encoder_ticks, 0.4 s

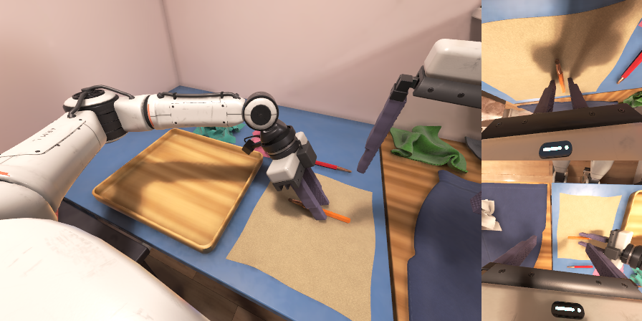R joints 121 21 -94 88 -62 98 -113, 435 -68 188, 0 0 -100, 0 100 0, 128. L joints 80 44 -82 107 99 -58 -26, 460 31 18, 7 -61 -79, 99 12 0, 32. Torso joints 202. Base. Head 32 42. Camera 141 44 398, 63 39 -67, 53 -85 0
3421,2289,974,3046,1347,3161,767,128,2960,2553,1113,3263,3177,1391,1757,32,202,0,0,2048,2412,2526

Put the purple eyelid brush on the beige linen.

3421,2289,974,3046,1347,3161,767,128,2994,2561,1142,3269,3210,1349,1768,32,202,0,0,2048,2414,2526
